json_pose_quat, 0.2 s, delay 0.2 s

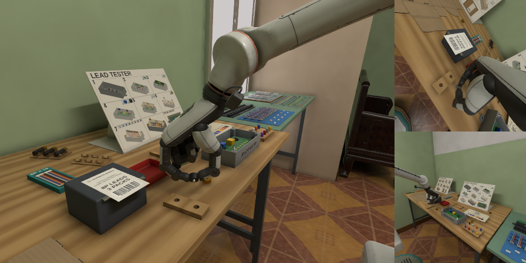R 549 68 47, -13 -17 -98, 92 35 -18, 7, tips 25 45 155, 26 84 157, 9 64 90, -14 60 80, -31 59 73. Base. Camera 302 471 317, 49 -82 -31, -85 -52 2
{"arm": {"position": [0.549, 0.068, 0.047], "rotation": [0.006, -0.559, -0.822, 0.107], "gripper": 0.007, "thumb": [0.025, 0.045, 0.155], "index": [0.026, 0.084, 0.157], "middle": [0.009, 0.064, 0.090], "ring": [-0.014, 0.060, 0.080], "little": [-0.031, 0.059, 0.073]}, "base": [0.000, 0.000, 0.000]}

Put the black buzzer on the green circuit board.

{"arm": {"position": [0.538, 0.077, 0.048], "rotation": [-0.112, -0.543, -0.808, 0.197], "gripper": 0.000, "thumb": [0.025, 0.049, 0.153], "index": [0.027, 0.079, 0.155], "ring": [-0.014, 0.061, 0.080]}}
